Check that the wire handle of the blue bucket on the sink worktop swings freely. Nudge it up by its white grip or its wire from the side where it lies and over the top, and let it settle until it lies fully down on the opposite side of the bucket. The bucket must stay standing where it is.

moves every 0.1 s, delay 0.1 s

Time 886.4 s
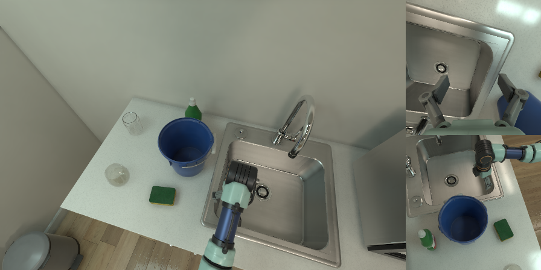C557 R527678296500600500400500501096e502635225

hold
R500499501502496501500
R499497503505489501500
R499495505507484501500
R498494506507482501500
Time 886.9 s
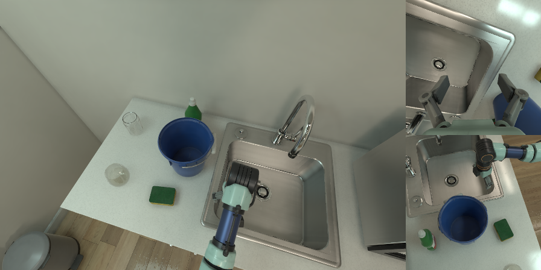C557 R527678297499600505400500490096e502636224

R499493507507482501500
R499493508508482501500
R499492509508483501500
R498491510508483500500
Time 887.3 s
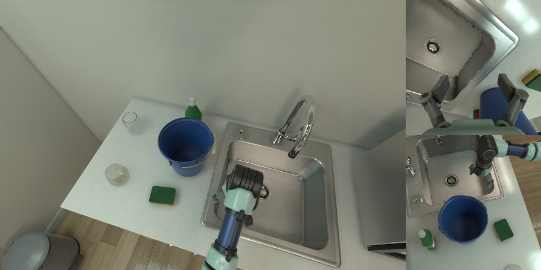C557 R526675300495599515406501465096e502637222

R498490511508483499500
R498490511508483499500
R499490512509483498500
R498489512509483498500
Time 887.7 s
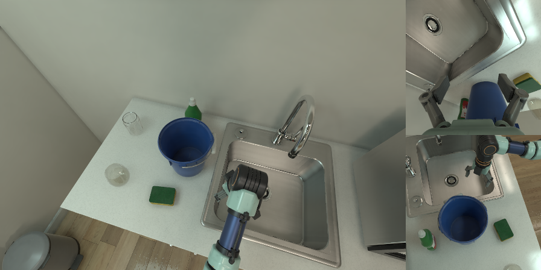C557 R525670305491596526420509441096e503636222

R497489512509483498500
R498489514509484497500
R497489514509484497500
R497489514509484497500
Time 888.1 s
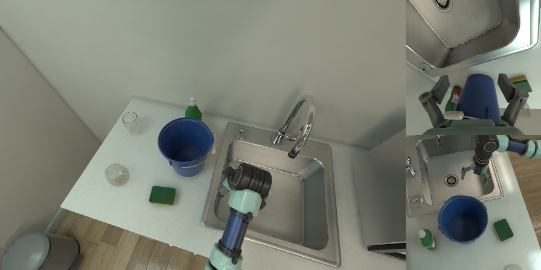C557 R525666310488593535435519427096e503636223

R497488515510484496500
R497489515510485495500
R496489515510485495500
R496489515510485495500
